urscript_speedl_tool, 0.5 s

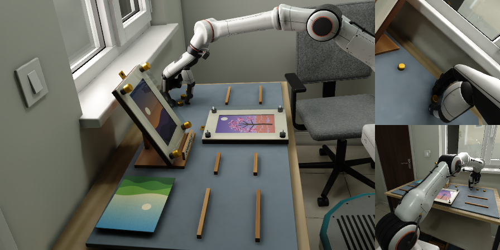R -93 599 1352, 1 100 0, -100 1 0, 35, tips 21 38 177, 34 94 178, 9 95 178, -14 57 94, -31 56 84. Base. Camera 632, -5 47 88, 99 10 0

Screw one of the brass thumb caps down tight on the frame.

speedl(in_tool([0.000, -0.001, -0.002, 0.00, 0.00, 0.00]), a=5)
rq_move(222)
set_thumb([0.000, 0.016, 0.000])
set_index([0.000, -0.017, 0.000])
set_middle([0.000, -0.017, 0.000])
set_ring([0.000, 0.000, 0.000])
set_little([0.000, 0.000, 0.000])
set_base([0.000, 0.000, 0.000])
